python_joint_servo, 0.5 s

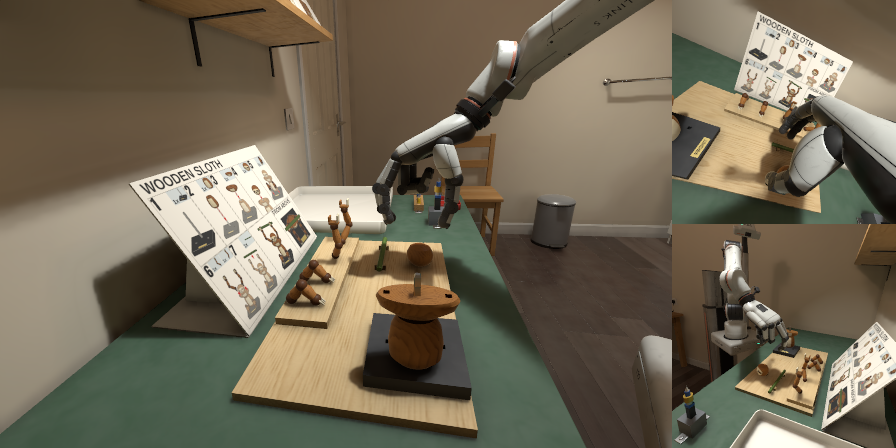R joints 29 -2 120 31 57 -82, 535 -98 146, -3 20 -98, 97 24 2, 80, tips 21 16 176, 33 117 178, 9 118 178, -14 57 94, -31 56 84. Torso joints 409. Camera 315 462 360, 55 -75 -35, -82 -57 -6
arm.servo_j([0.514, -0.027, 2.089, 0.542, 0.987, -1.432])
arm.gripper.move(0.080)
arm.move_thumb(0.021, 0.016, 0.176)
arm.move_index(0.033, 0.117, 0.178)
arm.move_middle(0.009, 0.118, 0.178)
arm.move_ring(-0.014, 0.057, 0.094)
arm.move_little(-0.031, 0.056, 0.084)
torso.move(0.409)

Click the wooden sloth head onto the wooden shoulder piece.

arm.servo_j([0.550, -0.002, 2.211, 0.714, 0.583, -1.041])
arm.move_index(0.033, 0.116, 0.178)
arm.move_little(-0.030, 0.056, 0.084)
